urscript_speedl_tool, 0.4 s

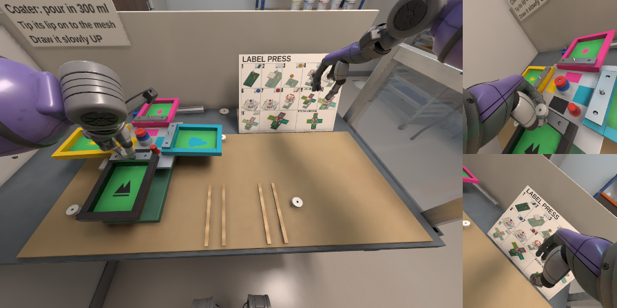R 281 236 454, 0 100 0, -29 0 96, 39, tips 15 20 124, 24 73 125, 6 74 125, -10 40 66. L -278 309 271, -1 100 0, 86 1 -51, 21, tips 14 -29 124, 24 -65 125, 6 -64 125, -10 -43 56. Base. Head -3 50. Camera 466, 0 76 65, 100 0 0

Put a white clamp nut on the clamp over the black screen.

speedl(in_tool([0.000, 0.000, 0.000, 0.00, 0.00, 0.00]), a=5) # right
rq_move(150) # right
set_thumb([0.000, 0.000, 0.000]) # right
set_index([0.000, 0.000, 0.000]) # right
set_middle([0.000, 0.000, 0.000]) # right
set_ring([0.000, 0.000, 0.000]) # right
speedl(in_tool([0.000, -0.001, 0.005, -0.03, 0.02, 0.79]), a=5) # left
rq_move(239) # left
set_thumb([-0.003, 0.034, 0.016]) # left
set_index([0.003, -0.016, 0.007]) # left
set_middle([0.001, -0.016, 0.006]) # left
set_ring([0.000, 0.000, 0.000]) # left
set_base([0.000, 0.000, 0.000])
set_head([0.00, 0.00])
